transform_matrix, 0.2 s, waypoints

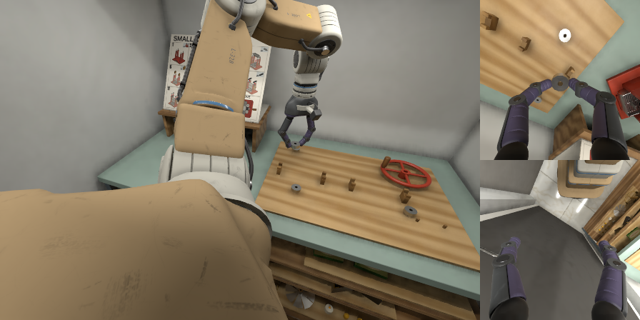R 346 -216 298, 0 0 -100, 0 100 0, 126, tips 0 -74 146, 0 74 147. L 306 601 141, 1 0 -100, -100 -9 -1, 25, tips 0 21 146, 0 -20 147. Base. Head 80 36. Camera 47 88 479, 14 79 -59, 99 -17 0
right matrix: -1.000 0.000 -0.002 0.346 0.000 1.000 0.001 -0.216 0.002 0.001 -1.000 0.298; gripper: 0.126; thumb: 0.000 -0.074 0.146; index: 0.000 0.074 0.147
left matrix: 0.091 -0.996 0.009 0.306 -0.996 -0.091 0.004 0.601 -0.003 -0.009 -1.000 0.141; gripper: 0.025; thumb: 0.000 0.021 0.146; index: 0.000 -0.020 0.147
base: 0.000 0.000 0.000
head: 1.399 0.632

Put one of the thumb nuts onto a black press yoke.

right matrix: -1.000 0.000 -0.001 0.347 0.000 1.000 0.001 -0.216 0.001 0.001 -1.000 0.298
left matrix: 0.350 -0.937 0.006 0.271 -0.937 -0.350 0.006 0.621 -0.003 -0.008 -1.000 0.168; gripper: 0.010; thumb: 0.000 0.010 0.142; index: 0.000 -0.004 0.141
